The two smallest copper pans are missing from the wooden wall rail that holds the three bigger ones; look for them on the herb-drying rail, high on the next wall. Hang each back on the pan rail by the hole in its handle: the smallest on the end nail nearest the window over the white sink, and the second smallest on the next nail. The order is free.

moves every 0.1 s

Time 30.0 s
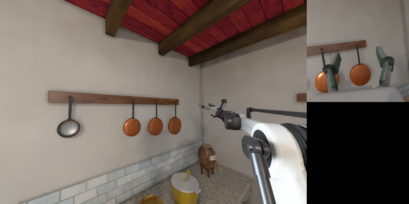C496 R610491472476458587596499526090e565519302 E485497

B521442429
B526440426
B531439424
B536438422
B539439421
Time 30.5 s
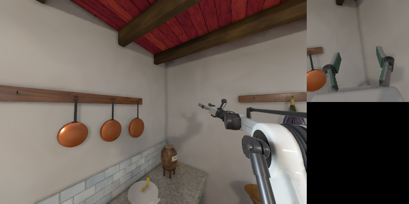C496 R610491472476458587596499527090e569519303 E485497

B543441420
B548443419
B551446419
B554450420
B556455421
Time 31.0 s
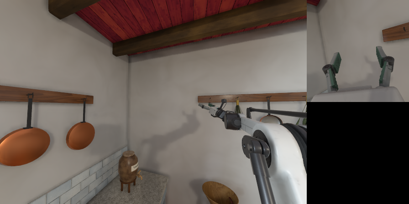C496 R610491472476458587596500527090e569519303 E485497

B556459422
B556464424
B555469427
B554474429
B552479432
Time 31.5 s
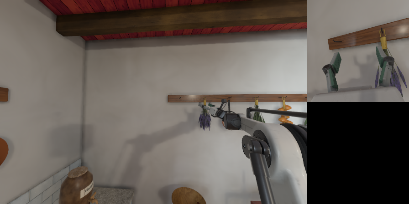C496 R610491472476458587596499527090e567519300 E485497

B549482435
B545486440
B541490444
B537493448
B533495453
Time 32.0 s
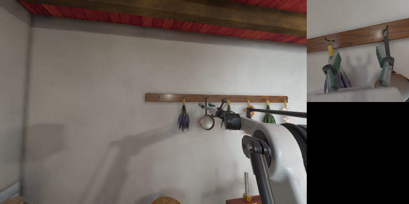C496 R610491472476458587596499527090e568519301 E485497

B529496458
B525498463
B521499468
B516499474
R501500500 B512500480
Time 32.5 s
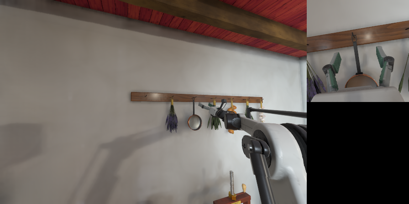C496 R610491472476458587596500527090e569519302 E485497

B509500486
B505500493
hold
hold
R496499503500500500492
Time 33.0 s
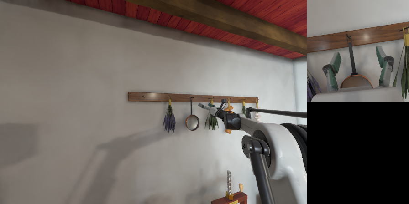C496 R610491472476458587596500526089e569519303 E485497

R491501511500499500484
R482501521
R475500529500498500490
R471500535500497500500
R470500537500497500490
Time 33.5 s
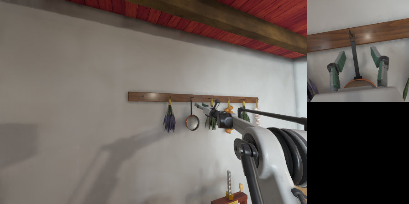C496 R602491482474458587596499529064e569523309 E485497

R474501535
R478501533500499501490
R483501530
R487500527
R491500523
